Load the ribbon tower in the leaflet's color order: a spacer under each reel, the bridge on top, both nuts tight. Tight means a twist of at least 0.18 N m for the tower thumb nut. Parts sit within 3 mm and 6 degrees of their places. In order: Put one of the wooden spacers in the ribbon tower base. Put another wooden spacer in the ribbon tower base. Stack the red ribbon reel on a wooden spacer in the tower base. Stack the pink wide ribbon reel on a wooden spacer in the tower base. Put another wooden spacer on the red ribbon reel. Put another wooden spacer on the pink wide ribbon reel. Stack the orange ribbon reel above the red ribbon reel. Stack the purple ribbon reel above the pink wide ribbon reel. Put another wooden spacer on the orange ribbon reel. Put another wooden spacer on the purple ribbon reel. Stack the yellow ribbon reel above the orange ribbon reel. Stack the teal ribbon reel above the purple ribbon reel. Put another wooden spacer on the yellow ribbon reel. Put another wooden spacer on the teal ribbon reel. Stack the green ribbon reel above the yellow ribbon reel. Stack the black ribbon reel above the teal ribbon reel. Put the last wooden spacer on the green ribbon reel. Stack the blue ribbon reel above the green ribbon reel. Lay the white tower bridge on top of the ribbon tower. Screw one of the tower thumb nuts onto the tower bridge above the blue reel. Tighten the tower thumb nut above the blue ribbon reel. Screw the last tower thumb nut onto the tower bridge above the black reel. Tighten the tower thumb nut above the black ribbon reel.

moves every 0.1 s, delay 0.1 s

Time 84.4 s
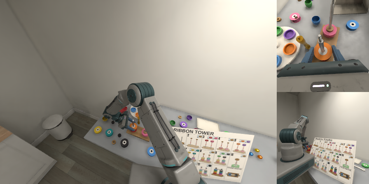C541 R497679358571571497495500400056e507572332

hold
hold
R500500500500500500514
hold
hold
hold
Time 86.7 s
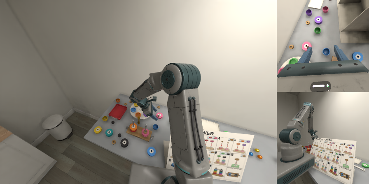C541 R541655367562578498496501400070e538545320

R553516503500500505500
R552518503500500505500
R552520503500499505500
R551521502500499506500
R551522502501500506500
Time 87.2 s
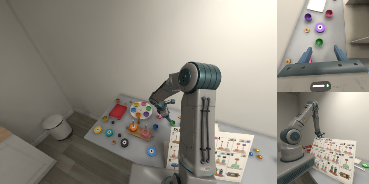C541 R568664369555583498497500400070e553544320

R550524502501500505500
R549526502500500505500
R547526502500499505500
R543524502501499504500
R533520501501500503500
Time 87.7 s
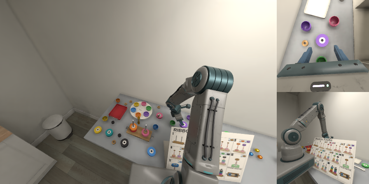C541 R591675370548588498497500400070e567550323

R520515501
R510508501
hold
hold
hold
R500509500e504506504
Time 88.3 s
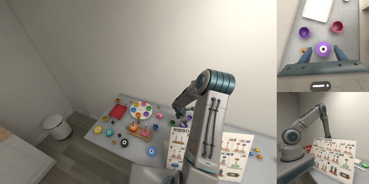C541 R601682370546589499497500400070e573554325

R500517499
R501522499
R501520500
R500516500
R500511500
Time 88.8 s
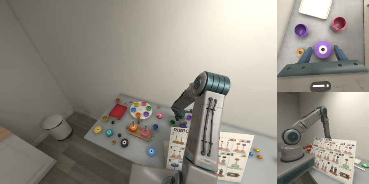C541 R601688370546589499497500400070e574559329

hold
hold
hold
R500500500500500501460
R500500500500500501460
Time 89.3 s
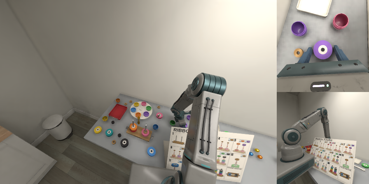C541 R601692370546589499497500400070e573561331

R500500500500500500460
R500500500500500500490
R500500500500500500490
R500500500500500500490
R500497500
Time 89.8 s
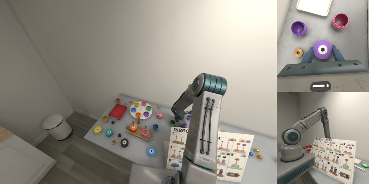C541 R601692370545589499497500400056e574561330

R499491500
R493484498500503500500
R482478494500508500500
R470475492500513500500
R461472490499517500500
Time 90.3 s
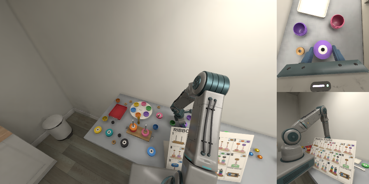C541 R598687369545589497493501400057e572557328

R457472489499519500500
R455473488499519500490
R455474488500519499490
R456475488500519499490
R456475488499520500500
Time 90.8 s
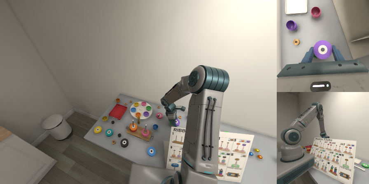C541 R577673363542589484462501407056e563549323

R456476488499520500500
R456477489500520500500
R455478489500519500500
R455479489500519500500
R456480488499519500500e490495494
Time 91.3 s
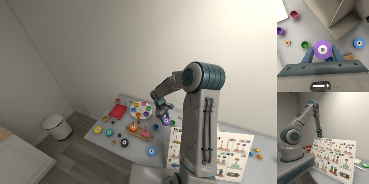C541 R554661358534589471434501425056e554544319

R456481488499519500500e491495495
R457482489500520501500
R456485489500520500500
R456488488500519500500
R461494490500516500500
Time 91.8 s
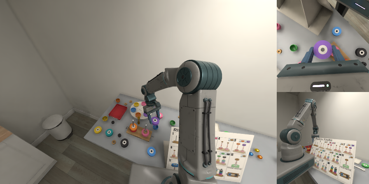C541 R534652352523589462414501449056e548541316

R471501492500513501500
R483506495499508501500
R492508498499504500500
R497506500
hold
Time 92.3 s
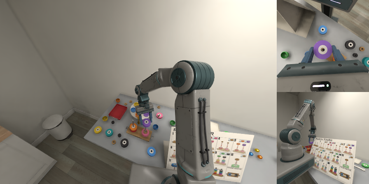C541 R519652348514589457405500469056e544542317

hold
hold
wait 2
R501502501
R501504502
R501506502
